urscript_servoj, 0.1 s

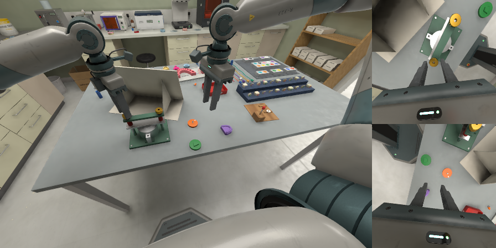R joints 138 44 -128 122 -62 73 146, 484 -243 184, 0 0 -100, 99 11 0, 44. L joints 98 28 -81 105 100 -101 -163, 563 94 161, 0 0 -100, -87 -49 0, 44. Torso joints 640. Camera 131 -26 503, 64 -21 -74, -31 -95 0
servoj([2.4159, 0.7696, -2.2352, 2.1280, -1.0757, 1.2803, 2.5458]) # right
rq_move(168) # right
servoj([1.7080, 0.4847, -1.4076, 1.8239, 1.7447, -1.7593, -2.8395]) # left
rq_move(168) # left
set_torso([0.640])

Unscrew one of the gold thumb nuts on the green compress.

servoj([1.6848, 0.4869, -1.4133, 1.8353, 1.7210, -1.7478, -2.8861]) # left
